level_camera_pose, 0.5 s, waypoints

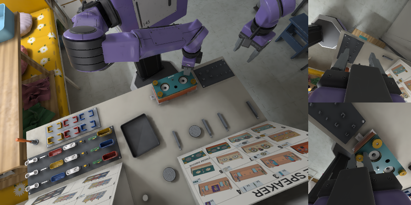R 88 606 391, 0 100 0, -25 0 -97, 23. L 314 543 415, 0 100 0, 58 0 -81, 63. Base. Camera 685, -10 93 36, 99 11 0
R522651348500600500475500403023 L578636354500600500558500419063 B500500500

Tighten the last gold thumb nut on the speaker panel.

R522651348500600500419500441000
